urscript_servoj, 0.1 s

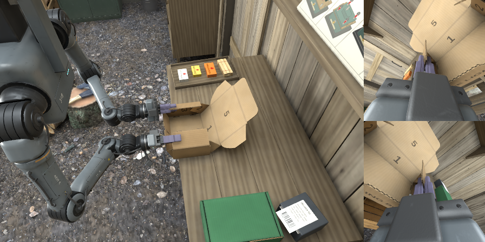R joints 2 20 -67 102 68 -6 -52, 459 -79 103, 100 0 0, 0 -49 87, 6. L joints 2 23 -68 104 68 -8 -51, 459 97 104, 100 0 0, 0 -48 -87, 6. Torso joints 489. Base. Camera 434 -738 989, 4 65 -76, 99 -12 -5
servoj([0.0274, 0.3488, -1.1730, 1.7816, 1.1792, -0.1064, -0.9035]) # right
rq_move(238) # right
servoj([0.0401, 0.4080, -1.1889, 1.8146, 1.1933, -0.1320, -0.8833]) # left
rq_move(238) # left
set_torso([0.489])
set_base([0.000, 0.000, 0.0000])

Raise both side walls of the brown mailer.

servoj([0.0459, 0.3316, -1.1612, 1.7551, 1.1625, -0.1163, -0.8951]) # right
rq_move(254) # right
servoj([0.0705, 0.3959, -1.1934, 1.7869, 1.1890, -0.1505, -0.8691]) # left
rq_move(254) # left
